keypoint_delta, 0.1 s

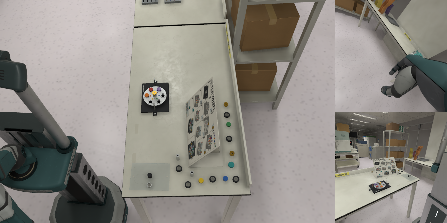R -545 1509 134, 0 100 0, 39 0 -92, 25, tips 15 19 124, 15 74 125, 6 44 74. Base. Camera 2565, -5 85 52, 100 6 0

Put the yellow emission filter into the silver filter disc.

R500500500498500503501500495t500500500i500500500m500500500 B509500511
